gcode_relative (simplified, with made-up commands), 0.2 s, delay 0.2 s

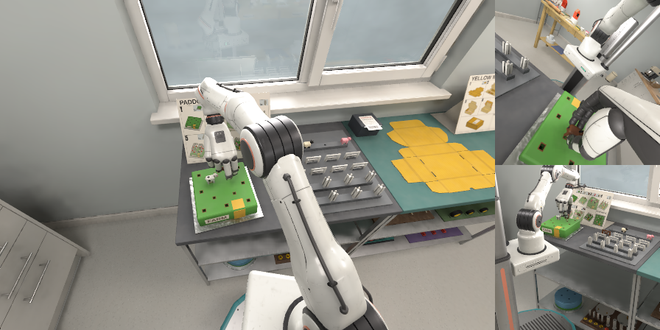R 531 315 137, 1 0 -100, -92 -39 -1, 19, tips 22 44 177, 34 83 179, 9 85 177, -14 61 80, -31 59 72. Base. Camera 19 170 782, 64 9 -76, 14 -99 0

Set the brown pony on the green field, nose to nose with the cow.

G91 G1 X0.1 Y-0.1 Z-6.0 A0.0 B0.0 C0.0 S4.0
